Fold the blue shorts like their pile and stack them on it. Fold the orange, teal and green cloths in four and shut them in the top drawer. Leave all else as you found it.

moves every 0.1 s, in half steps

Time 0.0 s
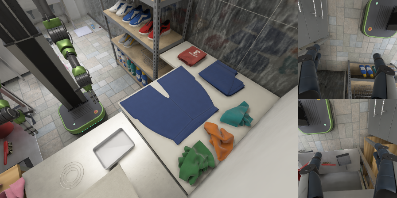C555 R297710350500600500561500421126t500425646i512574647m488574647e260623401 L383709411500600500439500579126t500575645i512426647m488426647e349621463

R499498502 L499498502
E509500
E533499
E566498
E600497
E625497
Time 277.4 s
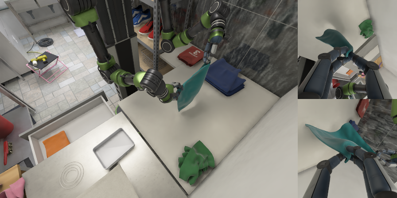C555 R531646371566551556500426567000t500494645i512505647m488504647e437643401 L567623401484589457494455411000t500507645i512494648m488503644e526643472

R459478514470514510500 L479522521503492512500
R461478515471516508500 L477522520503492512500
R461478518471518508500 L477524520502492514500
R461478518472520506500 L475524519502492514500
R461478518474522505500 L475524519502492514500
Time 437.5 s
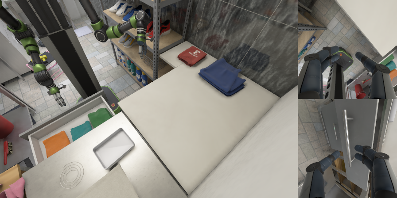C555 R327721397550558436536419454035t500473645i512526647m488525646e268632491 L479665469503599484478485404040t500529645i512472647m488472646e403645509

R514526478489500491500
R521532473484500488500
R522532471484500488500
R521530473487500490500
R518524473
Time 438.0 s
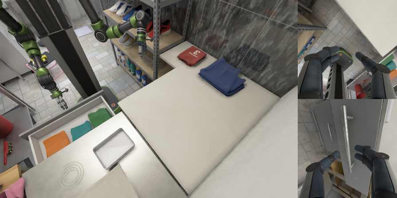C555 R331726392553549431530413461035t500473645i512526647m488525646e270635486 L479665469503599484478485404040t500529645i512472647m488472646e403645509

R517520475
R515516477498500499500
R515514481
R511510486
R507506490
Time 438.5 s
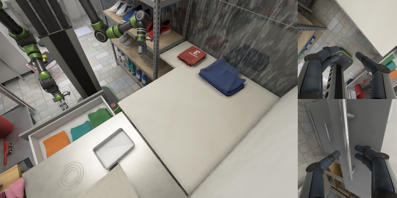C555 R334730388554547430529412463035t500473645i512526647m488525646e272638481 L479665469503599484478485404040t500529645i512472647m488472646e403645509

hold
hold
hold
hold
Rt500505500i500495500m500496500
hold
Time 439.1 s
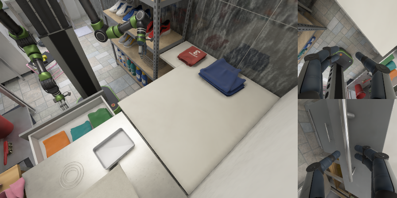C555 R334730387554547430529412463032t500475645i512524647m488524646e273639480 L479665469503599484478485404040t500529645i512472647m488472646e403645509

Rt500505500i500495500m500496500
Rt500505500i500495500m500496500
Rt500505500i500495500m500496500
Rt500505500i500495500m500496500
Rt500505500i500495500m500496500
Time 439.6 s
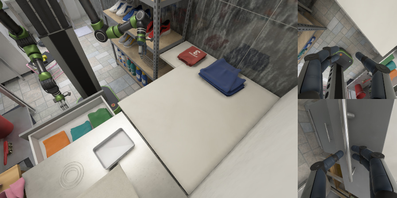C555 R334730387554547430529412463018t500483645i512517647m488518646e273639480 L479665469503599484478485404040t500529645i512472647m488472646e403645509

Rt500505500i500495500m500496500
Rt500505500i500495500m500496500
Rt500505500i500495500m500496500
Rt500505500i500495500m500496500
Rt500505500i500499500m500496500
Rt500500499m500496500
